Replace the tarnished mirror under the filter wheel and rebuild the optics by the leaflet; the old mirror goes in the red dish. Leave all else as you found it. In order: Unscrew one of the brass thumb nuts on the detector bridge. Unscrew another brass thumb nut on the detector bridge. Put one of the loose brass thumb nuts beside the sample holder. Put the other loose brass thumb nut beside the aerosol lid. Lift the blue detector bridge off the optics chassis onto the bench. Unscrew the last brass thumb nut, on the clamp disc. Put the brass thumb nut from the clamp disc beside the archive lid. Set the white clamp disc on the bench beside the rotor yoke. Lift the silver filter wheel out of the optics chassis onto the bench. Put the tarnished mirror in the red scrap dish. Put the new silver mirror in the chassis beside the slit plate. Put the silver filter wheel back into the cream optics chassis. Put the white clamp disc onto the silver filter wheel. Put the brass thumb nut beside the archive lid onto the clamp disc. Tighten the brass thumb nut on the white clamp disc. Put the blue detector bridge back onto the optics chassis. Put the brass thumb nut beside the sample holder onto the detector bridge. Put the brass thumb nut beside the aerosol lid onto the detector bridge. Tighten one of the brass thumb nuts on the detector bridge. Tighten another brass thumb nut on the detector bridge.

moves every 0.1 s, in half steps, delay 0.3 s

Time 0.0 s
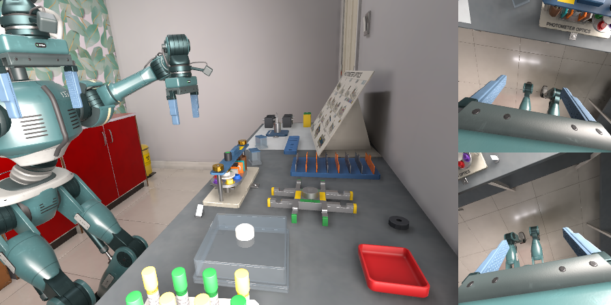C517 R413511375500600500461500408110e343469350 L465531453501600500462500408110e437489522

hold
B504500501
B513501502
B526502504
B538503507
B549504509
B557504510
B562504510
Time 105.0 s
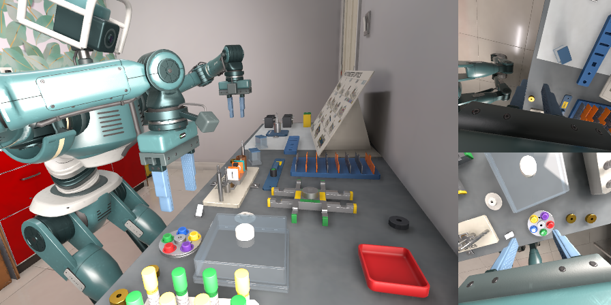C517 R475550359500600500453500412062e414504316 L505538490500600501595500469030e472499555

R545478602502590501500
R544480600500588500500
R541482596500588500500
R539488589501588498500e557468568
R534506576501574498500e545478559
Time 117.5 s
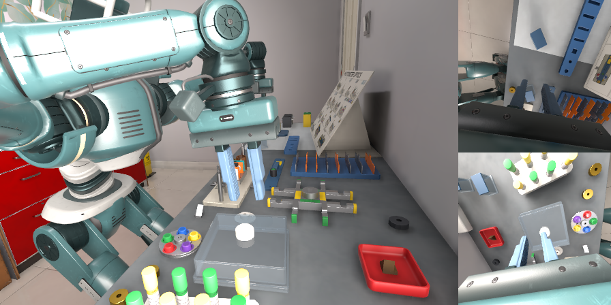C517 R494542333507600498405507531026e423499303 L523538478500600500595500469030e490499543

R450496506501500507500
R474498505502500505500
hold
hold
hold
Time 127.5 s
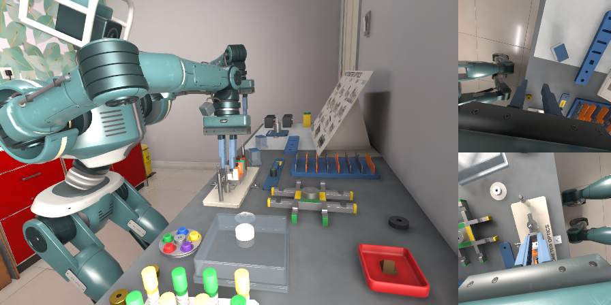C517 R496559404494598480405500531012e457497353 L508538488500600500595500469030e474499554

R500526500
R500518500
R500514500
R500512500
R500510500
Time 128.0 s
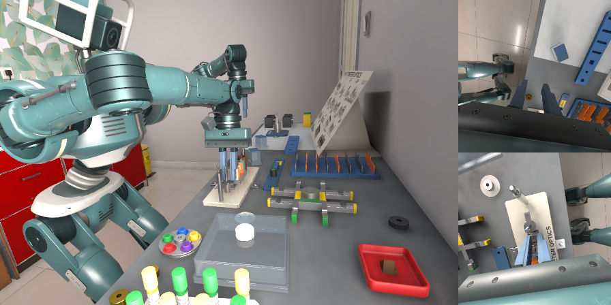C517 R495567404494598480405500531012e458501353 L508538488500600500595500469030e474499554

R500506500
R500504500
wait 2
R500502500
R500500500502500501514
hold
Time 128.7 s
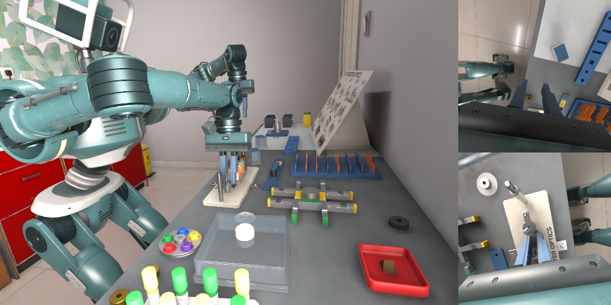C517 R495568404494598480405500531012e458502353 L508538488500600500595500469030e474499554

hold
hold
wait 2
R500484500
R500464500
R500436500
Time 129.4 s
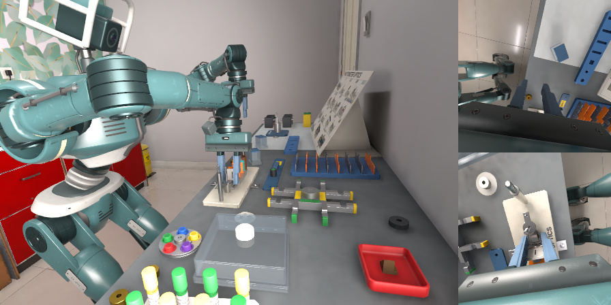C517 R495568404494598481405500531026e458502353 L508538488500600500595500469030e474499554

R499418497500498500540
R494416487500492500540
R488432471503482499540
R479460446505456498540
R469486423509430499540e440502413
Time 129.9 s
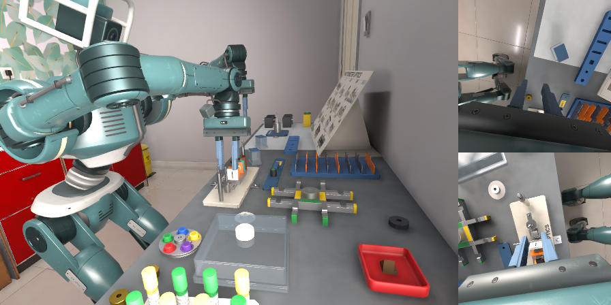C517 R495551403494598481404500529038e456494352 L508538488500600500595500469030e474499554

R462500407510418502535e423516398
R460504402510416502500e414526403
R458504401509414504500e407532411
R457504403509414506500e405532425
R457506405508412507500
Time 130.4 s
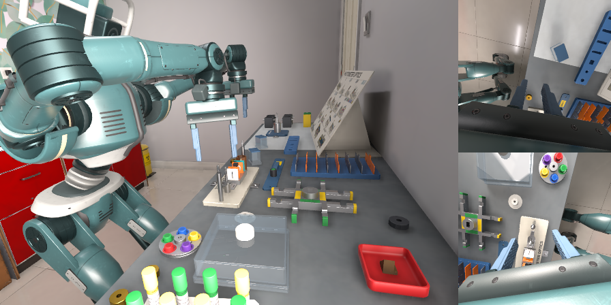C517 R487547383504599488405501470083e438496330 L508538488500600500595500469030e474499554

R459508410505412509500
R466518424503420508500
R473532439501436507500
R479554455501462507500
R485570468
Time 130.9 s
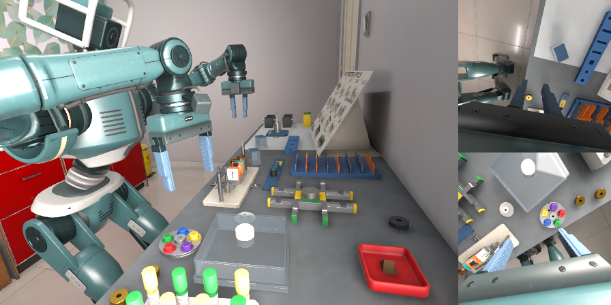C517 R476548360504600498447500415091e415505314 L508538488500600500595500469030e474499554

R494564483
R499546493
R500522500
hold
hold
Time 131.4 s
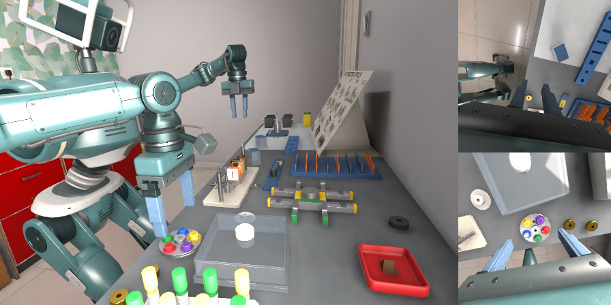C517 R472564351500600500469500405091e408512312 L508538488500600500595500469030e474499554

hold
R501510498
R501520498
R501530498e498500499
R501534498e500504500
R500528500
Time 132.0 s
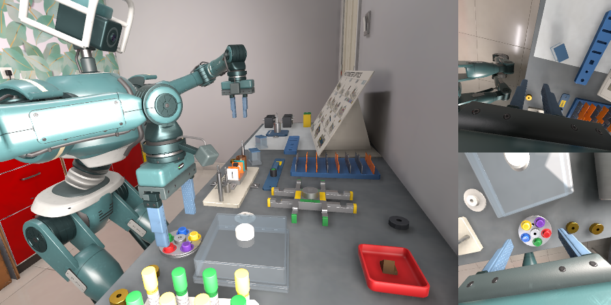C517 R472567351500600500468500405091e408513312 L508538488500600500595500469030e474499554

R500520500
R500510500
hold
hold
R500500500500500500495
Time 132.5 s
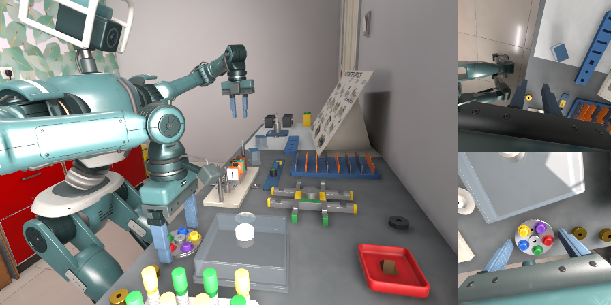C517 R472573351500600500468500405091e408514312 L508538488500600500595500469030e474499554

hold
R500500500500500500495
hold
R500500500500500500495
hold
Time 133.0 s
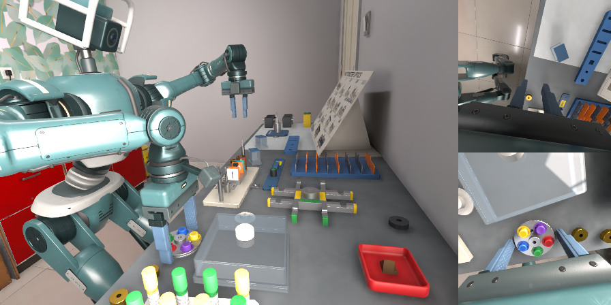C517 R472573351500600500468500405082e408514312 L508538488500600500595500469030e474499554

R500500500500500500495
hold
R500500500500500500495
hold
hold
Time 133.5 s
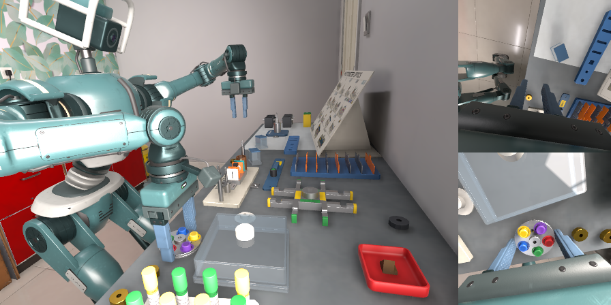C517 R472573351500600500468500405077e408514312 L508538488500600500595500469030e474499554

R500484500
R500464500
R499436502
R500414504
R508412518500504500500
R516424535500514500500
R526448554499548502500e554464522
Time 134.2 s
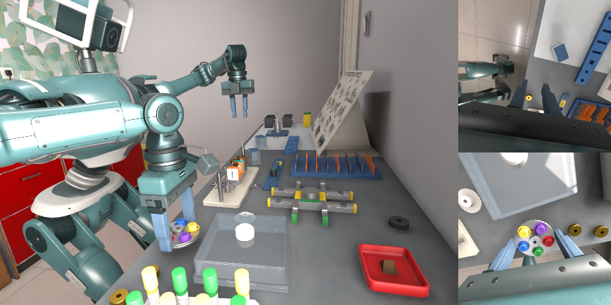C517 R472561351500600500468500405077e408510312 L508538488500600500595500469030e474499554

R532466569502584501500e567464531
R539482585502598501500e577468540
R545490596502600501500
R548494601500600500500
R547492603500600500500
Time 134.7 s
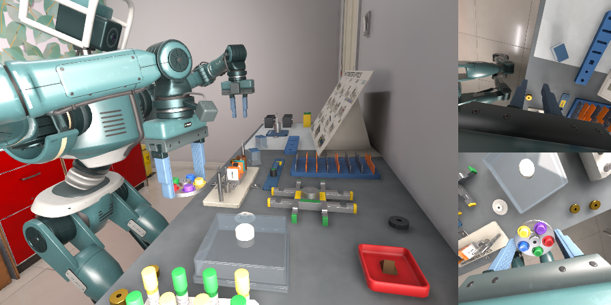C517 R478548364500600500431500427077e423501318 L508538488500600500595500469030e474499554

R545492598501596498500
R540494587501588498500e558474564
R529502561501562498500e539482548
R516508535500536500500
R507508514500516500500
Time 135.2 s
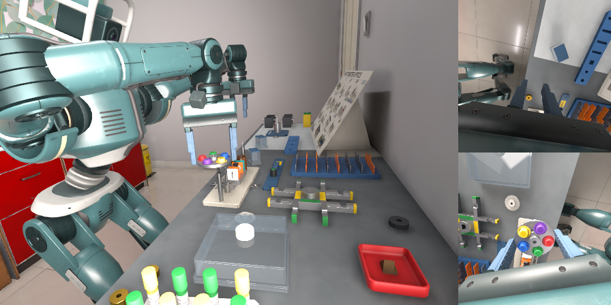C517 R491546391500600500400500508077e444495335 L508538488500600500595500469030e474499554

R503504503
hold
hold
hold
hold
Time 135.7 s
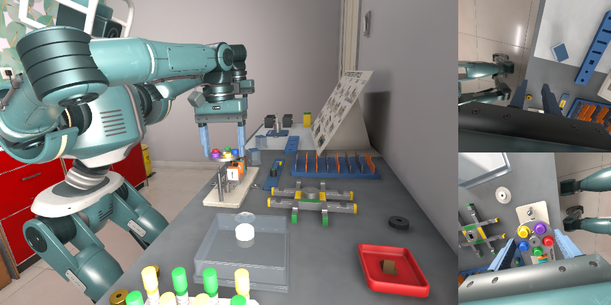C517 R494547397500600500405500531077e447494339 L508538488500600500595500469030e474499554

R498506499
R497516501
R497524501502502501500
R500528500
R500522500
R500516500
R500512500
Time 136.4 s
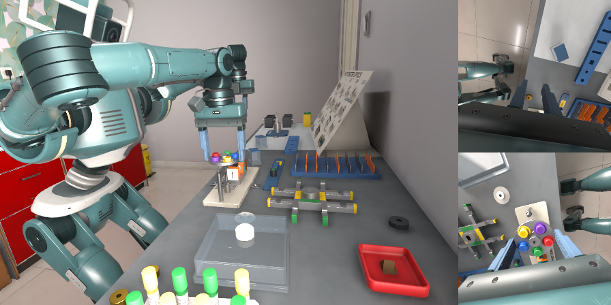C517 R494551397500600500405500532077e447496338 L508538488500600500595500469030e474499554

R500510500
R500506500
hold
hold
hold
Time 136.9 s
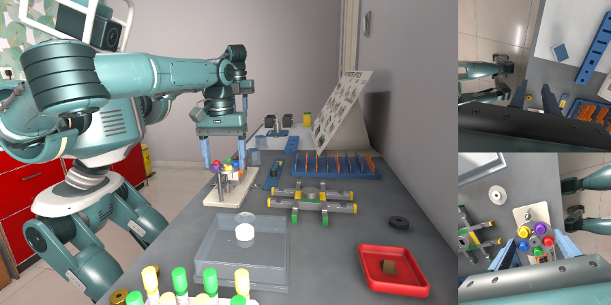C517 R494555397500600500405500532077e448498338 L508538488500600500595500469030e474499554

R500512500
R500524500
R500532500
R500530500
R500524500
R500520500
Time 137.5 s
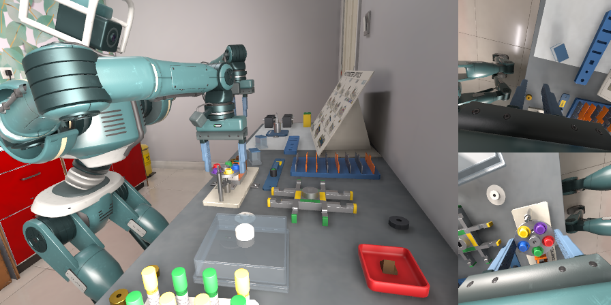C517 R494560397500600500405500532077e448500338 L508538488500600500595500469030e474499554

hold
hold
R500502500
hold
hold
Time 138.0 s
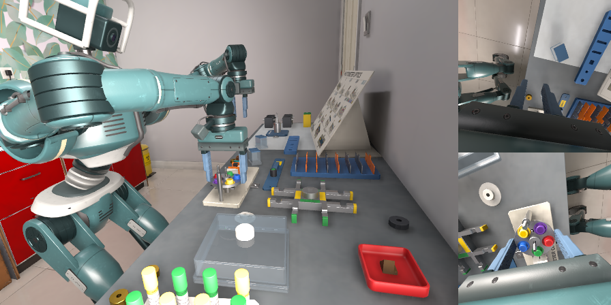C517 R494564397500600500405500532077e448502338 L508538488500600500595500469030e474499554

hold
R500500500500500500514
hold
hold
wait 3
R500484500
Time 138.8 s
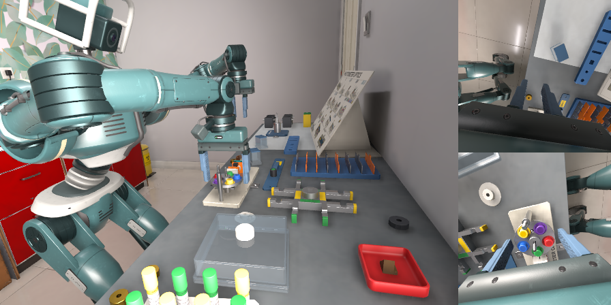C517 R494564397500600500405500532091e448502338 L508538488500600500595500469030e474499554

R500464500
R500436500
R500418496500500500495
R509420473e481460494
R519438443500498500495
R526470415500498500495
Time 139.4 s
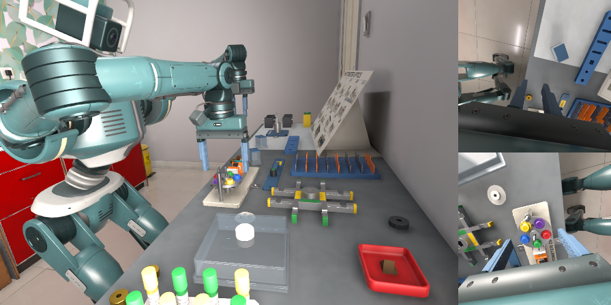C517 R494549397500600500405500532086e447497338 L508538488500600500595500469030e474499554

R529500402500500500495
R530536404500500500495
R527560418500498500495
R517578447498500499495
R509586473498500499495
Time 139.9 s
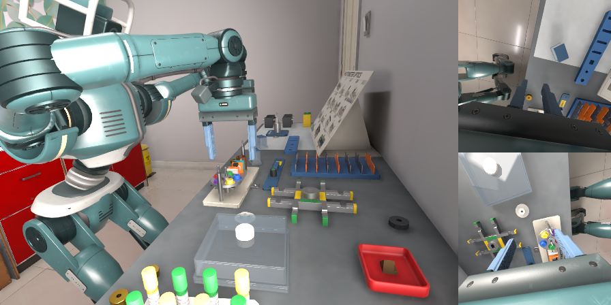C517 R500546376500600501405500531076e440497331 L508538488500600500595500469030e474499554

R503572493500500500495
R501550498500500500495
R500524500500500500495
R499506502500500500495
R500500500500500500495
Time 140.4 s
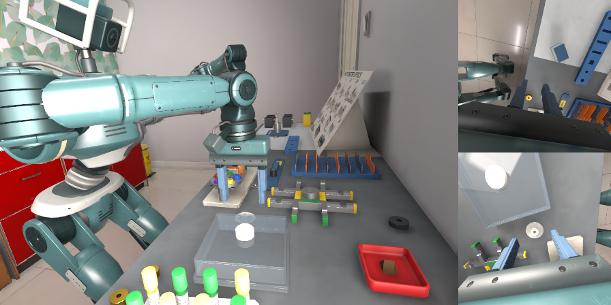C517 R502566368500600500405500531061e439506328 L508538488500600500595500469030e474499554

R500498500500500500495
R500500500500500500495
R500500500500500500495
R500500500500500500495
R500500500500500500495
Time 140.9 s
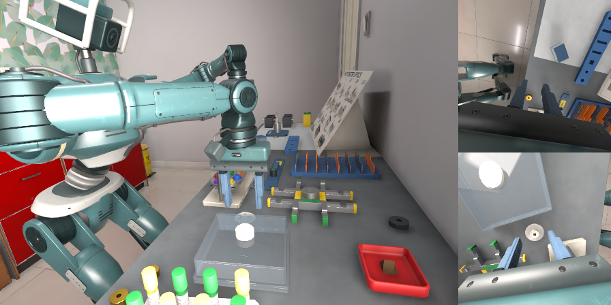C517 R502566368500600500405500531048e439506328 L508538488500600500595500469030e474499554

R500500500500500500495
R500500500500500500495
R500500500500500500495
R500500500500500500495
R500506500498500499496
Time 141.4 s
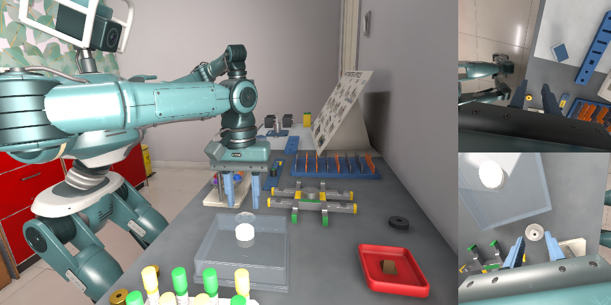C517 R502566368500600500405500530038e439506328 L508538488500600500595500469030e474499554

R501520503
R501530503e504508501
R500530500e502506501
R500522500
hold
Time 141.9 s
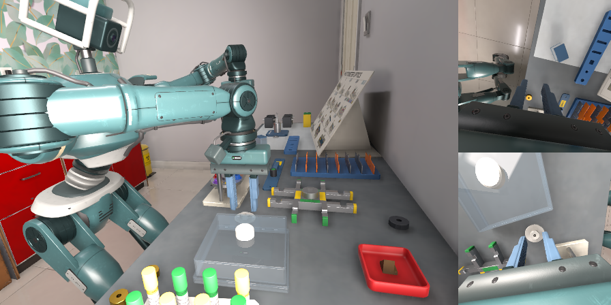C517 R503570368500600500405500530032e440508328 L508538488500600500595500469030e474499554

hold
R500500500500500500496
hold
R500500500500500500496
R500500500500500500496
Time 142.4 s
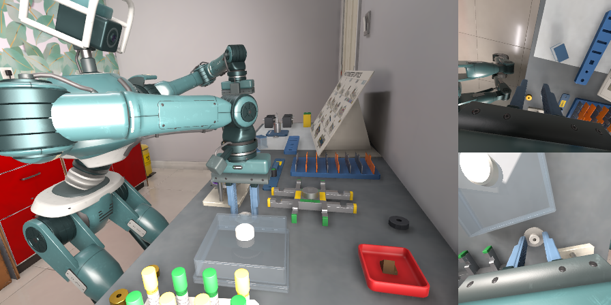C517 R502572369500600500405500530030e440508328 L508538488500600500595500469030e474499554

R500500500500500500496
R500500500500500500496
R500500500500500500496
R500500500500500500496
hold
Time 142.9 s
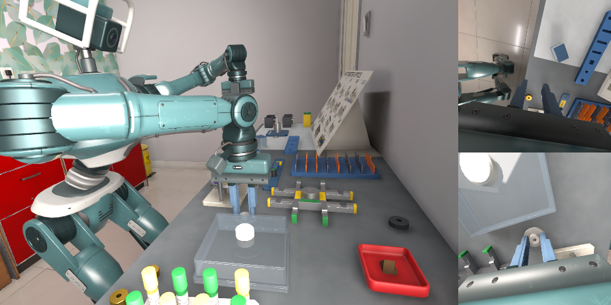C517 R502572369500600500405500530020e440508328 L508538488500600500595500469030e474499554

R500500500500500500496
hold
R500500500500500500505
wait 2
R501484498
R500464500
R500434500
R498414506
R491406527
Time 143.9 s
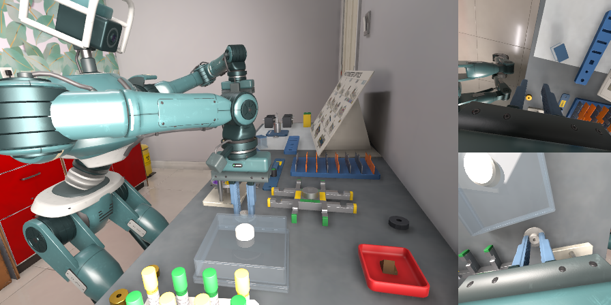C517 R502567368500600500405500530019e440507328 L508538488500600500595500469030e474499554

R483414552
R477440579
R471472598e525472534
R470498600e530480538
R473510588
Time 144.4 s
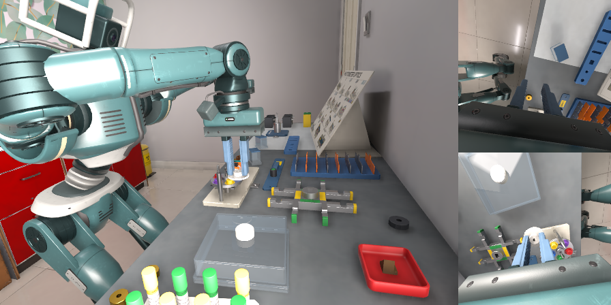C517 R500547379500600500405500531019e441497332 L508538488500600500595500469030e474499554

R480524559
R491530527
R499522508
hold
R500502500
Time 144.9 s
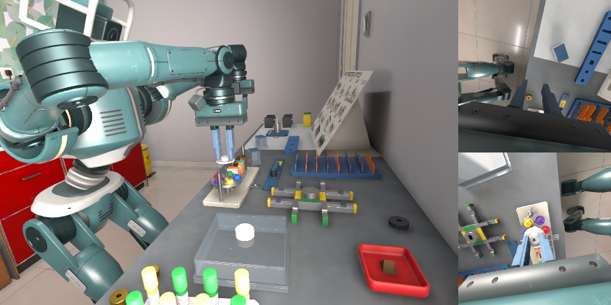C517 R494551398500600500405500531019e447496339 L508538488500600500595500469030e474499554

hold
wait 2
R498506499
R499512497
R501516498
R500516500
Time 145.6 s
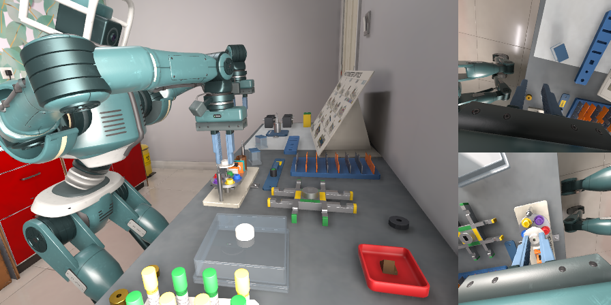C517 R494553398500600500405500530019e448496339 L508538488500600500595500469030e474499554

R500518500
R500518500
R500520500
R500518500
R500512500
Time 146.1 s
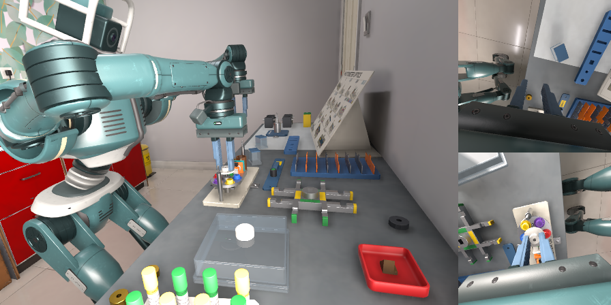C517 R494557398500600500405500531019e448499338 L508538488500600500595500469030e474499554

hold
hold
R500502500
R500500500500500500513
hold
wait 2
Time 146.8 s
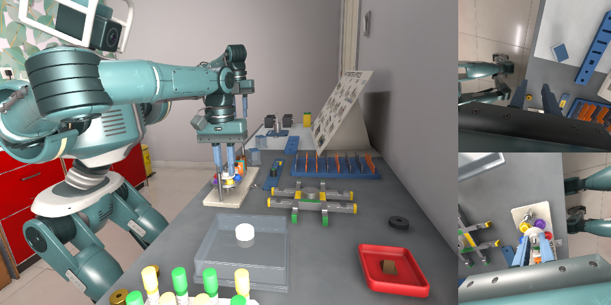C517 R494559398500600500405500531019e448500338 L508538488500600500595500469030e474499554

hold
hold
R500484500
R499466497
R495442491
R489432478500498500504
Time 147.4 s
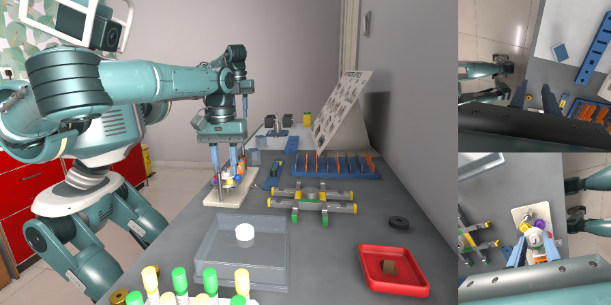C517 R494558398500600500405500531032e448499338 L508538488500600500595500469030e474499554

R481448456500484500500
R471476434500468500500
R461498415500460500500e438510440
R457508403500460500500e425516435
R455512398499460502500e418522437
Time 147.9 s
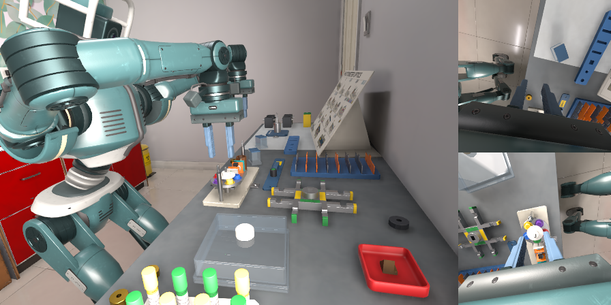C517 R491545391500600500403500523036e441495332 L508538488500600500595500469030e474499554

R454514400499458502500e417526445
R454514400500458500500
R455512398498458499500
R454512400498460499500
R456514400499458502500
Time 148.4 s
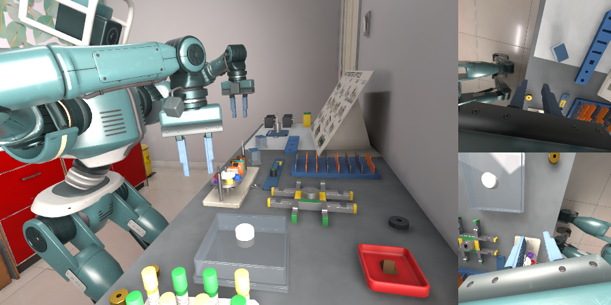C517 R478548362500600501402501481036e418501316 L508538488500600500595500469030e474499554

R461520411499456502500
R467528422498456499500
R473546439498472499500
R480562458
R490560477499498502500
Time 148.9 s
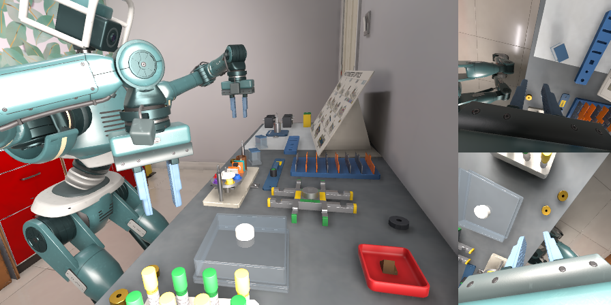C517 R467552339500600500414500449036e397509310 L508538488500600500595500469030e474499554

R497542490
R499522497
hold
hold
hold
